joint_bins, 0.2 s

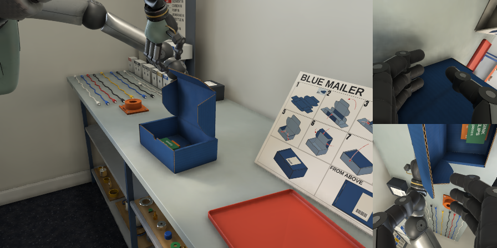R joints 110 22 -94 114 -67 -5 -3, 518 46 1092, 35 33 -88, -92 -7 -39, 42, tips 0 -30 145, 23 29 147, 0 29 146, -23 29 147. L joints 80 31 -111 69 -26 36 -113, 630 59 858, 1 -74 -67, 26 -65 72, 30, tips 0 24 145, 23 -23 147, 0 -23 147, -23 -23 146. Torso joints 756. Base. Camera 142 -783 1265, 43 82 -39, 89 -46 0

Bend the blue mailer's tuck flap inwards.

139 105 110 67 128 193 105 96 128 128 128 128 128 128 128 128 128 128 128 128 128 129 128 130 128 126 129 60 128 128 128 128 128 128 128 128 128 128 128 128 128 128 128 128
